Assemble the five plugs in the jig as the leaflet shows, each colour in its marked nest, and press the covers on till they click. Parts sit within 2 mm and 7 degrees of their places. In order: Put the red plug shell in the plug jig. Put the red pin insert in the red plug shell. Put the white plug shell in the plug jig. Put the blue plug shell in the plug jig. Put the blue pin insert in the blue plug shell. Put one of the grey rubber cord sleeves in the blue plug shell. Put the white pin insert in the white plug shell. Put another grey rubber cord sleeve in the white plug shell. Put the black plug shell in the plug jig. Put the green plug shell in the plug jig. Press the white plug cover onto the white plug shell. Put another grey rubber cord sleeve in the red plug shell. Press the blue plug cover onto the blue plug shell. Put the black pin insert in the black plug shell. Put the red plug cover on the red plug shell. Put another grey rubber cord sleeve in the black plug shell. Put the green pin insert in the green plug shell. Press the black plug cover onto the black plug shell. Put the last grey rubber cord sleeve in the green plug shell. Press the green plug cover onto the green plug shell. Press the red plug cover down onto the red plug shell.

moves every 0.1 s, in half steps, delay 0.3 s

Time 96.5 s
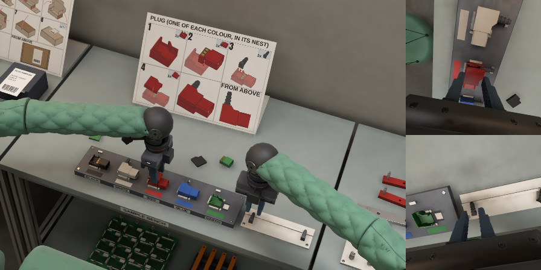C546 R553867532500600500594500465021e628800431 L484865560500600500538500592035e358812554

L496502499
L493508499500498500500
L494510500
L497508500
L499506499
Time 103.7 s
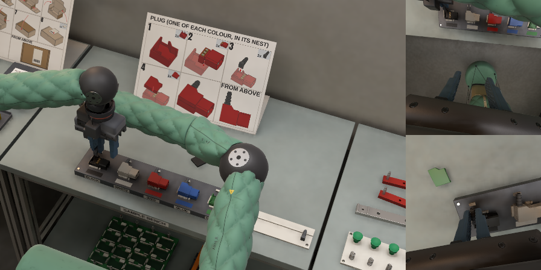C546 R439866585500600500593500463010e538794508 L453805529500600500588500452049e334785536

R501506499
R501506499 L501498496
R501506499
R500504497
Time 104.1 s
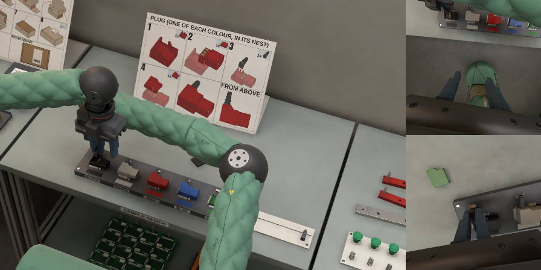C546 R439869585500600500593500463010e538795508 L453805529500600500588500452049e334785536

R500504494
Re489506504
hold
hold
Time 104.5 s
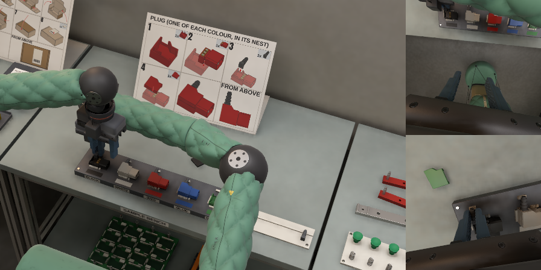C546 R439870585500600500593500463010e538797509 L453805529500600500588500452049e334785536

hold
R500498497500500500514
R500498497500500500509
hold
R501496499
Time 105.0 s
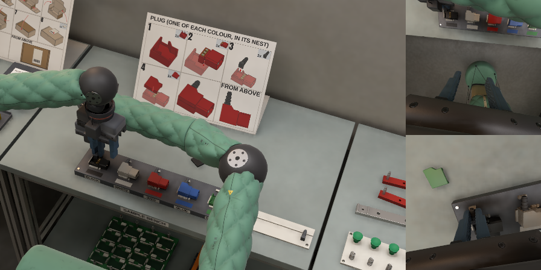C546 R439871585500600500593500463010e538795508 L453805529500600500588500452049e334785536

hold
hold
R503492497
R503478497
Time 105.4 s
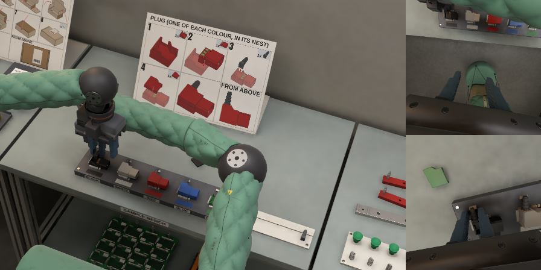C546 R438871585500600500593500463019e538796508 L453805529500600500588500452049e334785536

R505458494
R522436487
R547424477
R581436465e569472470
